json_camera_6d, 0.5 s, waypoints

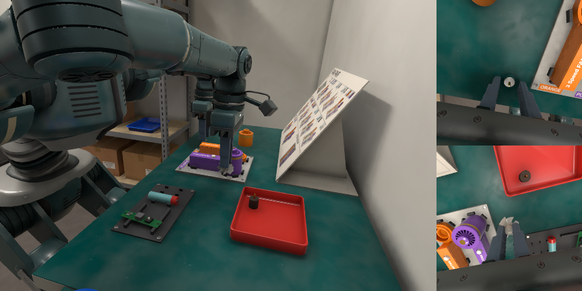R 17 33 547, -5 93 37, -27 34 -90, 13. L -47 -35 816, -5 93 37, -27 35 -90, 32. Base. Camera 1114, 4 -93 -37
{"right": {"position": [0.017, 0.033, 0.547], "rotation": [0.961, 0.141, -0.237, -0.272, 0.340, -0.900], "gripper": 0.013}, "left": {"position": [-0.047, -0.035, 0.816], "rotation": [0.961, 0.144, -0.235, -0.272, 0.346, -0.898], "gripper": 0.032}, "base": [0.000, 0.000, 0.000]}

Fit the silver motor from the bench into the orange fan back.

{"right": {"position": [0.017, 0.033, 0.547], "rotation": [0.963, 0.136, -0.234, -0.267, 0.351, -0.898], "gripper": 0.011}, "left": {"position": [-0.047, -0.026, 0.820], "rotation": [0.961, 0.143, -0.236, -0.272, 0.345, -0.898], "gripper": 0.032}, "base": [0.000, 0.000, 0.000]}
